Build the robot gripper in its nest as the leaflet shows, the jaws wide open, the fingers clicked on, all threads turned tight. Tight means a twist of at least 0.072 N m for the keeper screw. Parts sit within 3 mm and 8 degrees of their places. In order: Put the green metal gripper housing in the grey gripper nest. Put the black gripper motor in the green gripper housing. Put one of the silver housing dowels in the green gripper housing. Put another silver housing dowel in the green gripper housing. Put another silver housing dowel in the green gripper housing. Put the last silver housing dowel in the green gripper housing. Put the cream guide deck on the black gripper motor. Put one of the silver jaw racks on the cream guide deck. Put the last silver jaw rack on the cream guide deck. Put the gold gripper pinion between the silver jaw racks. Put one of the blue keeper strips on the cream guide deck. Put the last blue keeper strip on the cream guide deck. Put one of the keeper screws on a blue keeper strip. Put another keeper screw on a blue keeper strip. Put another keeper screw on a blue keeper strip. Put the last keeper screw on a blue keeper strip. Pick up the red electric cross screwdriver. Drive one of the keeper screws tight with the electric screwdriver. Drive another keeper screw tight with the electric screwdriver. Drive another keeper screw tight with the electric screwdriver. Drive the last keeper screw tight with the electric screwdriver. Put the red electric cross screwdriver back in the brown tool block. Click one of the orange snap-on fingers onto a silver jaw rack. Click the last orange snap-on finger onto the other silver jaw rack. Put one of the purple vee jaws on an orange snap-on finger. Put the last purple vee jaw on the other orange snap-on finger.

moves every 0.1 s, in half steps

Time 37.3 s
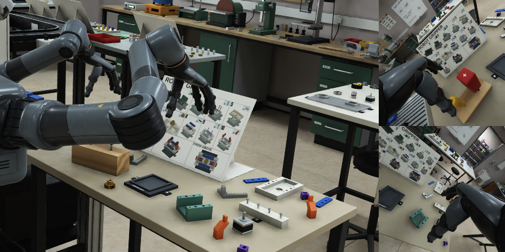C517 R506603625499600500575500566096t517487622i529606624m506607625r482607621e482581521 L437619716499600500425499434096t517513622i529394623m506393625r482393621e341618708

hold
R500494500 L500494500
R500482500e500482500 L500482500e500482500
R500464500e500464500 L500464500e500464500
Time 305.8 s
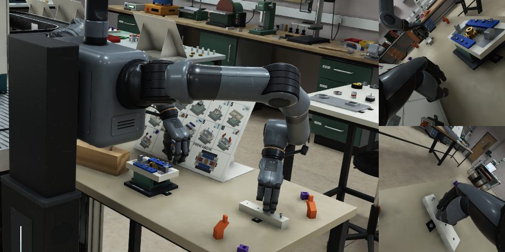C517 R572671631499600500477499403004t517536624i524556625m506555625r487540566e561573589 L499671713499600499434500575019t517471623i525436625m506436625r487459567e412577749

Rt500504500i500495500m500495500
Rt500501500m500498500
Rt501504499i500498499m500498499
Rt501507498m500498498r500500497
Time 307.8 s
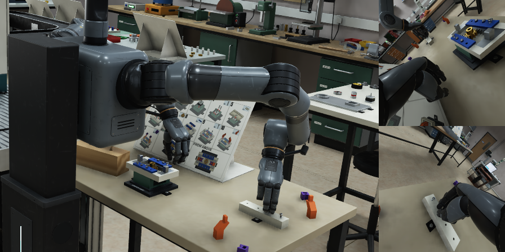C517 R572671631499600499477499403000t518542622i524558625m506555625r487541561e561573589 L499671713499600499434500575019t517471623i525436625m506436625r487459567e412577749

R500492500
R500488500
R500484500
R500482500
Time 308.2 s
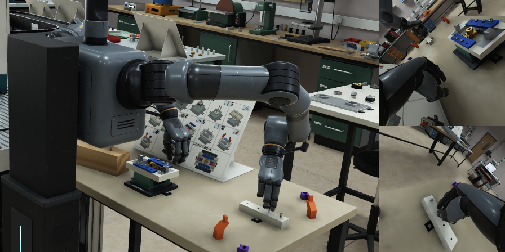C517 R572669631499600500477499403000t518542622i524558625m506555625r487541561e560572588 L499671713499600499434500575019t517471623i525436625m506436625r487459567e412577749

R500482500
R500482500
R500484500
hold
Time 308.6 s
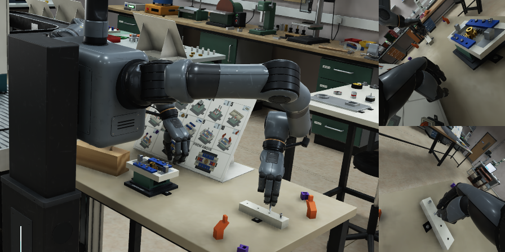C517 R572665631499600500477499403000t518542622i524558625m506555625r487541561e560570587 L499671713499600499434500575019t517471623i525436625m506436625r487459567e412577749

hold
hold
R489492504
R475486509500502500500
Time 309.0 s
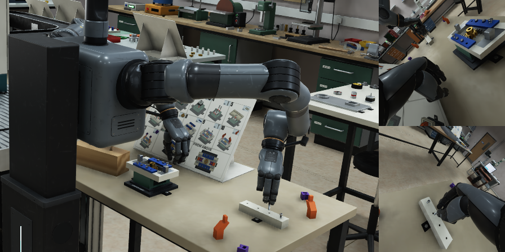C517 R570664631499600500477499403000t518542622i524558625m506555625r487541561e560570587 L499671713499600499434500575019t517471623i525436625m506436625r487459567e412577749

R453480519498504498500
R428478529496506501500
R411478537496508501500
R401478538496508501500e504496536
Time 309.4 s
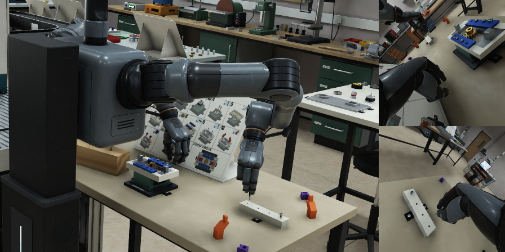C517 R554659638500600497472497404000t518542622i524558625m506555625r487541561e560570590 L499671713499600499434500575019t517471623i525436625m506436625r487459567e412577749

R399478539496508503500
R400480541496510503500
R398480541496510503500
R398480541498508502500
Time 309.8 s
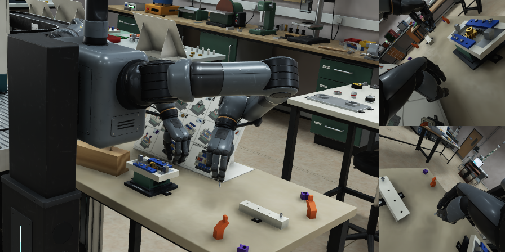C517 R532655646499600494466494406000t518542622i524558625m506555625r487541561e561570600 L499671713499600499434500575019t517471623i525436625m506436625r487459567e412577749

R398482541498508502500
R398482541496510503500
R398482541496510503500e493510570
R398482541496508503500e487510575
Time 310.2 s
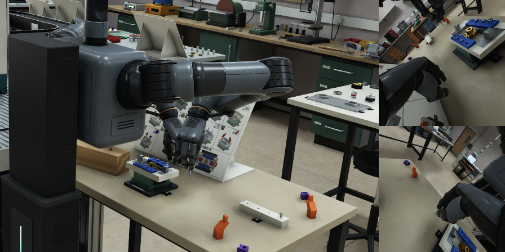C517 R510651654498600492460491409000t518542622i524558625m506555625r487541561e560573614 L499671713499600499434500575019t517471623i525436625m506436625r487459567e412577749

R397482539496508503500e483510576
R400484541498510502500
R409490537498508502500
R422496530498506502500
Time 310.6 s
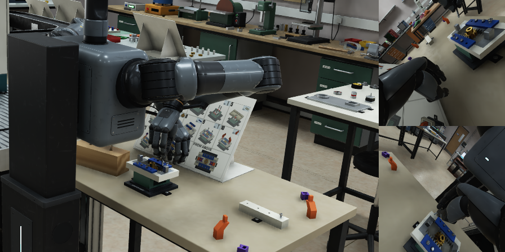C517 R490648662497599489455489411000t518542622i524558625m506555625r487541561e556576630 L499671713499600499434500575019t517471623i525436625m506436625r487459567e412577749

R447506522500506502500
R470516514500504502500
R489520504
R498520500
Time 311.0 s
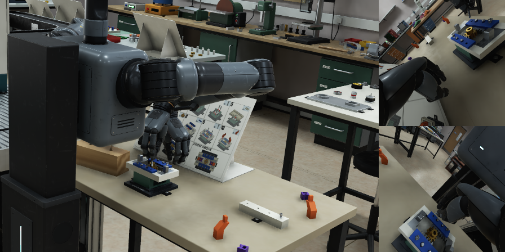C517 R484651664496599489453488412000t518542622i524558625m506555625r487541561e553579637 L499671713499600499434500575019t517471623i525436625m506436625r487459567e412577749

hold
R500504500
hold
hold
R500502500499500504500
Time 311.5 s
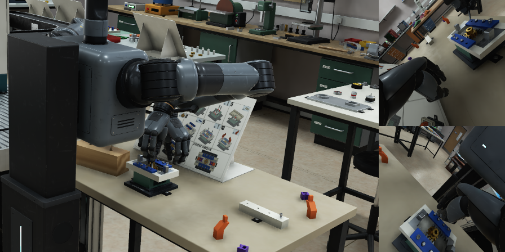C517 R484652664495599489454488412000t518542622i524558625m506555625r487541561e553580637 L499671713499600499434500575019t517471623i525436625m506436625r487459567e412577749

R500504500497500507500
hold
R500502500500500502500
hold
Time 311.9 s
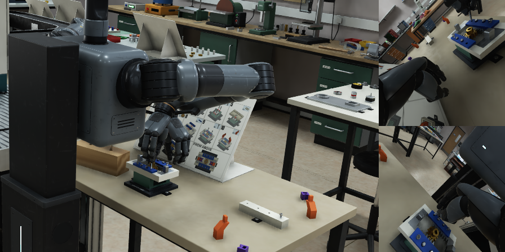C517 R484653664492599488454486412000t518542622i524558625m506555625r487541561e553581636 L499671713499600499434500575019t517471623i525436625m506436625r487459567e412577749

hold
R500500500
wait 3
R498500500
R498502500
R500504500
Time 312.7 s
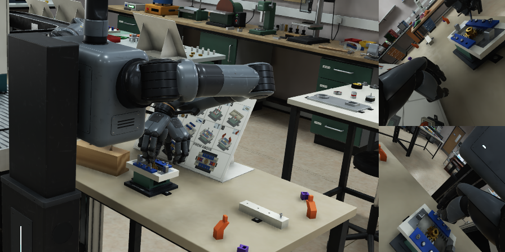C517 R484653664492599488454486412000t518542622i524558625m506555625r487541561e553581637 L499671713499600499434500575019t517471623i525436625m506436625r487459567e412577749

R500506500
R500506500
R500506500
R500506500
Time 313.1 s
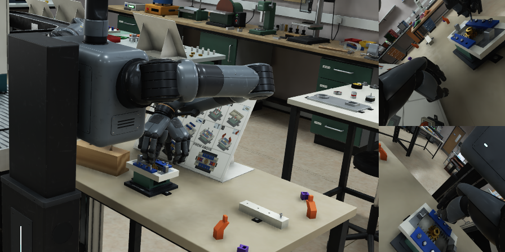C517 R484654665492599488454486412000t518542622i524558625m506555625r487541561e553582637 L499671713499600499434500575019t517471623i525436625m506436625r487459567e412577749

hold
hold
hold
R500502498
R500506498
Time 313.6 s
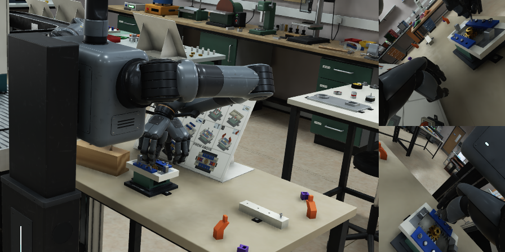C517 R484655664492599488454486412000t518542622i524558625m506555625r487541561e553582637 L499671713499600499434500575019t517471623i525436625m506436625r487459567e412577749

R500512500
R500514502
R502516502
R502514502
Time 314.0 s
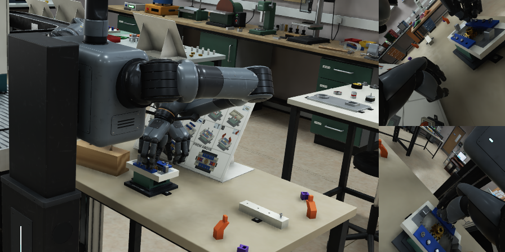C517 R484658665492599488454486413000t518542622i524558625m506555625r487541561e552584637 L499671713499600499434500575019t517471623i525436625m506436625r487459567e412577749

R500510502
R500506500
hold
R500502500t499500500
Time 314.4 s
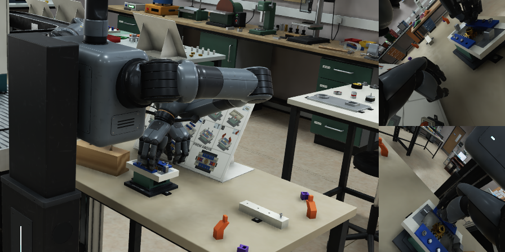C517 R484659665492599488454486412000t518542622i524558625m506555625r487541561e552585637 L499671713499600499434500575019t517471623i525436625m506436625r487459567e412577749

Rt500502500
Rm500499500
hold
Rt500502500i500498499
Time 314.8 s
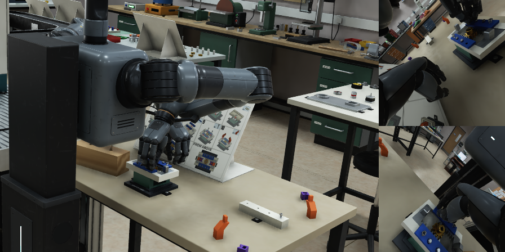C517 R484659665492599488454486412000t518542623i524558625m506555625r487541561e552585637 L499671713499600499434500575019t517471623i525436625m506436625r487459567e412577749

Rt500501500i500499500
Rt500499500i500501500m500500499
Rt500498500i500501500m500501500
Rt500497500i500501500m500502500
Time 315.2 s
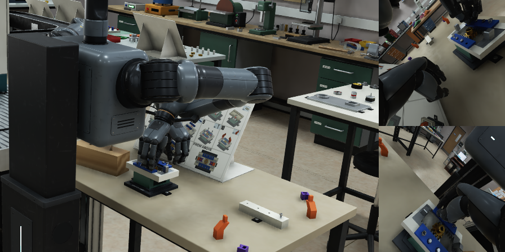C517 R484659665492599488454486412000t518542622i525560625m506555625r487541561e552585637 L499671713499600499434500575019t517471623i525436625m506436625r487459567e412577749

Rt500496500i500502500m500503500
Rt499491501i500505500m500508500r500500501
Rt499487501i501507499m500511499r500499503
Rt499486501m500508499r500499504
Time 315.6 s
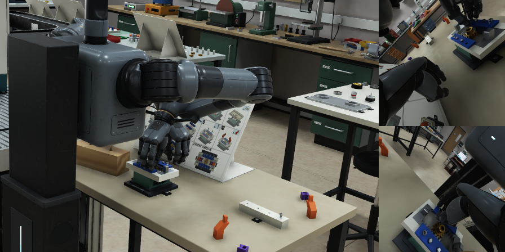C517 R484660665492599488454486412016t517532623i525565625m506564625r487540562e552585637 L499671713499600499434500575019t517471623i525436625m506436625r487459567e412577749

Rt499492500i500501499m500503499r500499504
R500498500t500499500i500498500m500499500r500500503
R500492500
R500482500
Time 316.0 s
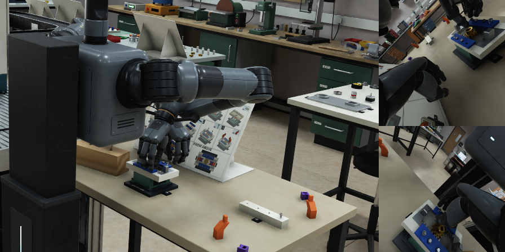C517 R484658665492599488454486412020t517528623i525565625m506565624r487540566e552585637 L499671713499600499434500575019t517471623i525436625m506436625r487459567e412577749

R500470498r500500501
R500462500
R500474500
R500490500
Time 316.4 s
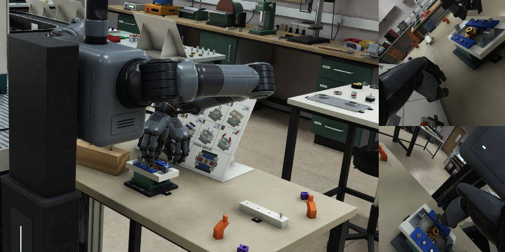C517 R484653665492599488454486412019t517529623i525565625m506564624r487540567e553581636 L499671713499600499434500575019t517471623i525436625m506436625r487459567e412577749

hold
R500500500
R502500498 L500498500
R509498494 L497492505
R523496490 L492488512
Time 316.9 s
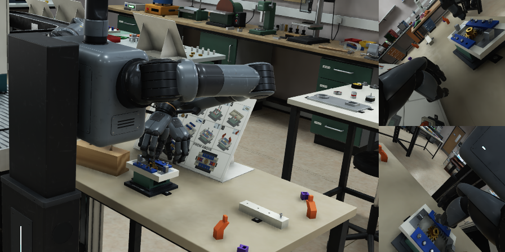C517 R485652665492599488454486412019t517529623i525564625m506564624r487540567e553581636 L499671714499600499434500575019t517471623i525436625m506436625r487459567e411577749

R545496480502502498500 L478490526
R568500469 L467494541500500498500
R585504462502502498500 L462502550
R594508458504502497500 L464508547
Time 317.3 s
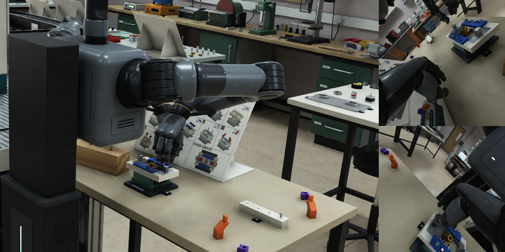C517 R498652659493599490452488413019t517529623i525564625m506564624r487540567e558578624 L493669721500600499434501575019t517471623i525436625m506436625r487459567e403576749

R598510456 L474512533
R598510456502502498500e512474423 L487514519
R598510456501502496500 L497510507
R598510458503502495500
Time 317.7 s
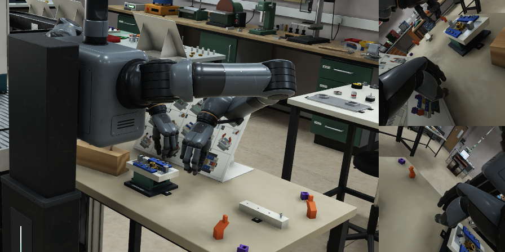C517 R519654650494600492451490414019t517529623i525564625m506564624r487540567e561573606 L489672726500600499434501575019t517471623i525436625m506436625r487459567e400578749

R598512458504502497500
R598512458502504498500
R596512456501504496500
R596512456503502495500
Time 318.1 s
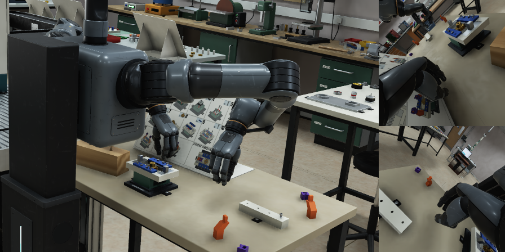C517 R541657640496600495448493415019t517529623i525564625m506564624r487540567e561571592 L489672726500600499434501575019t517471623i525436625m506436625r487459567e400578749

R596512458503502495500
R596514458
R596514456502502498500
R594514458504502497500
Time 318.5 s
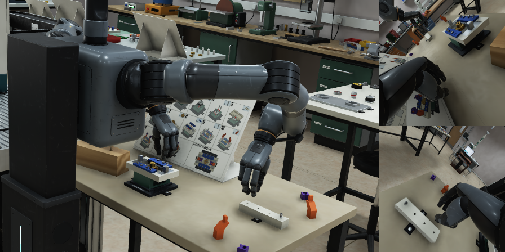C517 R561660631497600497447496415019t517529623i525564625m506564624r487540567e559570584 L489672726500600499434501575019t517471623i525436625m506436625r487459567e400578749

R587516462503502495500e496494487
R575516466503502495500 Le502492500
R553514478
R530512486
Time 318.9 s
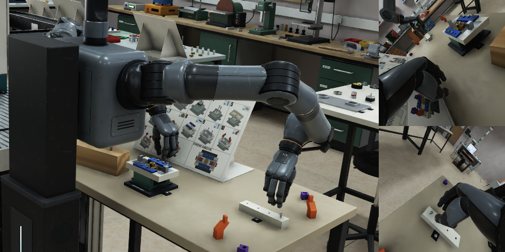C517 R577663624498600499445499416019t517529623i525564625m506564624r487540567e559571582 L489672726500600499434500575019t517471623i525436625m506436625r487459567e401577749

R513506494
R504502499
hold
hold
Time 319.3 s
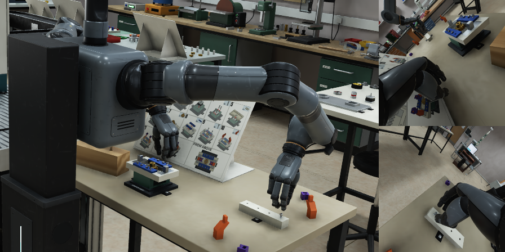C517 R579664624499600499446499416019t517529623i525564625m506564624r487540567e559571582 L489672726500600499434501575019t517471623i525436625m506436625r487459567e401577749

hold
hold
R498508500
R498516500
R500522500
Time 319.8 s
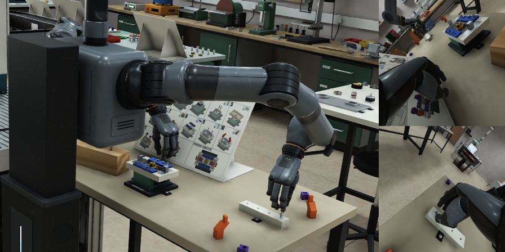C517 R579666624499600499446499416019t517529623i525564625m506564624r487540567e559572583 L489672726500600499434501575019t517471623i525436625m506436625r487459567e401577749

R500526500
R500524498
R500516500
R500508500
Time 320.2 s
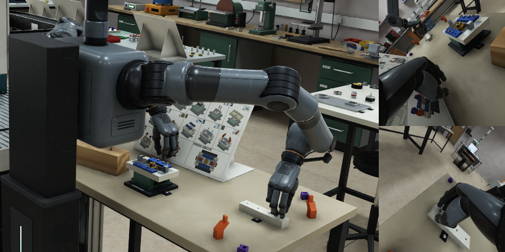C517 R579671624499600499446499416019t517529623i525564625m506564624r487540567e560574585 L489672726500600499434501575019t517471623i525436625m506436625r487459567e401577749

R498504500
hold
R500502500
hold
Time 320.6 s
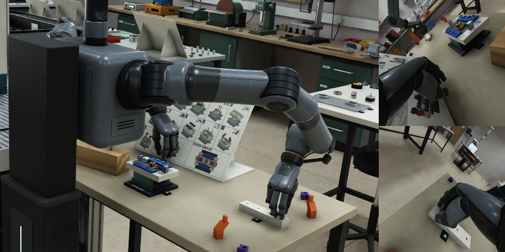C517 R579671624499600499446499416019t517529623i525564625m506564624r487540567e560575585 L489672726500600499434501575019t517471623i525436625m506436625r487459567e401577749

hold
hold
R500498500
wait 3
Rt500504500i500495500m500496500
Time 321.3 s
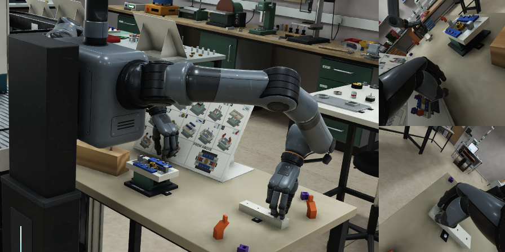C517 R579672624499600499446499416019t517529623i525564625m506564624r487540567e560575585 L489672726500600499434501575019t517471623i525436625m506436625r487459567e401577749

hold
Ri499495500m500496500
Rt500503500i499494500m500495500
Rt500503500
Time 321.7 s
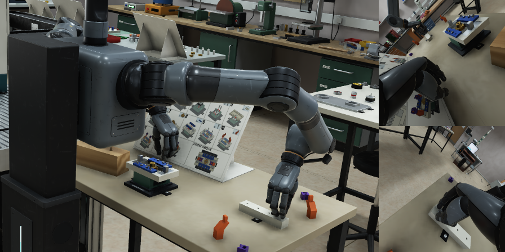C517 R579672624499600499446499416008t517533623i524558625m506559624r487540567e560575585 L489672726500600499434501575019t517471623i525436625m506436625r487459567e401577749

Rt500503500i499494499m500495500
Rt500503500i499495499m500495500
Rt500503500i500496500m500495500
Rt500504500m500501500
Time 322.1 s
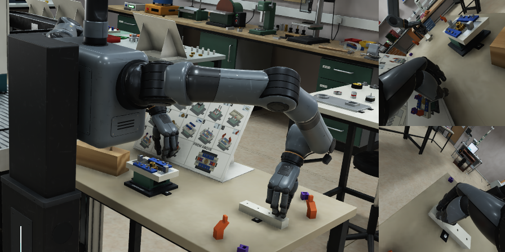C517 R579671624499600499446499416001t517536623i524553625m506554625r487540567e560575585 L489672726500600499434501575019t517471623i525436625m506436625r487459567e401577749

Rt500501500i500499500m500499499
R500500500t500504498i500498498m500497498r500500498
Rm500495498r500500497
Rt500504499i500497499m500496499
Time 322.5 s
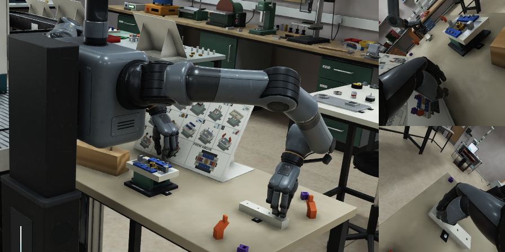C517 R579671624499600499446499416000t517537623i524552624m506554624r487540565e560574585 L489672726500600499434501575019t517471623i525436625m506436625r487459567e401577749

Ri500498500r500500497
Rr500500497
Rt500504499
Rr500501498
Ri500502500m500500499
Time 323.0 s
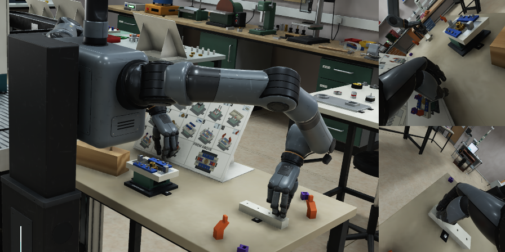C517 R579671624499600499446499416000t517537623i524552625m506554625r487540561e560574585 L489672726500600499434501575019t517471623i525436625m506436625r487459567e401577749

hold
hold
Ri500502500
Rt500503500m500499500
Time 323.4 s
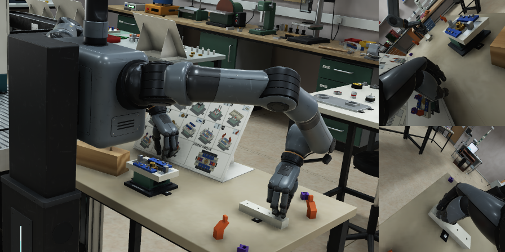C517 R579671624499600499446499416001t517538623i524555625m506556625r487541561e560574585 L489672726500600499434501575019t517471623i525436625m506436625r487459567e401577749

hold
hold
hold
hold
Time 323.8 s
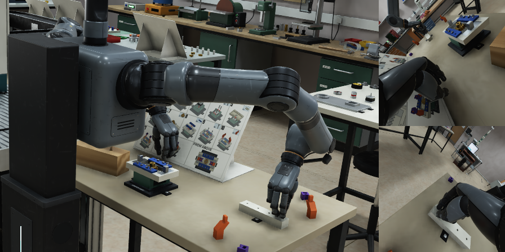C517 R579671624499600499446499416001t517539624i524556625m506556625r487541561e560574585 L489672726500600499434501575019t517471623i525436625m506436625r487459567e401577749

hold
R500496500
R500492500
R500488500
R500486500
